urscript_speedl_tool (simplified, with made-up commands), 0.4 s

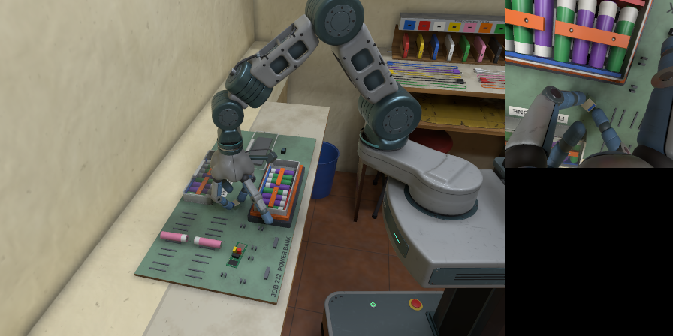R -67 654 758, 1 100 0, -75 1 -66, 22, tips 0 -20 158, 126 0 136, 0 20 157, -20 0 125. Base. Camera 686, -2 59 81, 100 3 0

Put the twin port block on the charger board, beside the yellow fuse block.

speedl(in_tool([0.000, 0.000, 0.006, 0.00, 0.00, 0.01]), a=5)
rq_move(234)
set_thumb([0.000, 0.010, 0.000])
set_index([0.000, 0.000, 0.000])
set_middle([0.000, -0.012, 0.000])
set_ring([0.000, 0.000, 0.000])
set_base([0.000, 0.000, 0.000])
